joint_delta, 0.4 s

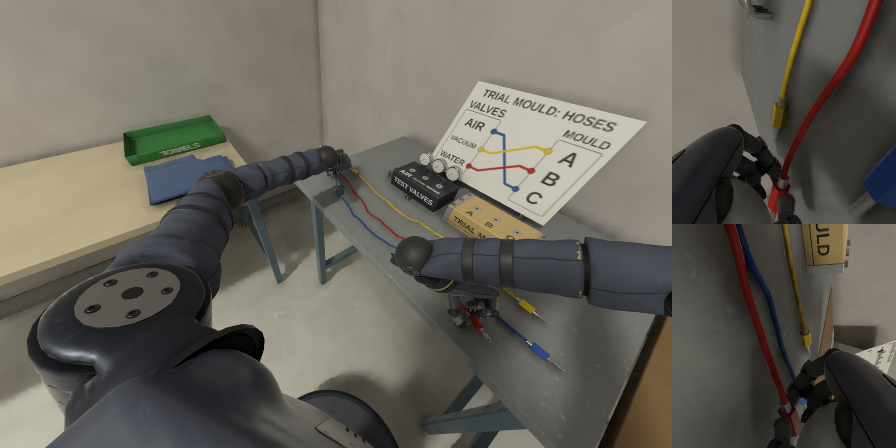R joints 96 -1 -119 95 -98 114 -71, 429 -90 17, -35 -60 -71, 86 -50 0, 0, tips 19 36 105, 18 60 107, 6 44 65, -10 41 58, -21 40 53. L joints 67 50 -73 64 34 -41 -3, 730 493 16, 27 65 -71, -92 39 0, 1, tips 19 -36 105, 18 -59 107, 6 -44 63, -10 -41 57, -21 -41 52. Torso joints 614. Base. Camera 116 48 507, 57 40 -72, 58 -81 0

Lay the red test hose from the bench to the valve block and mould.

R576566515617501402621499t499510495i502488493m500501498r500502498l500501498 L547491532433744446370499t499491496i502512494m500499498r500498498l500498498 B500500500
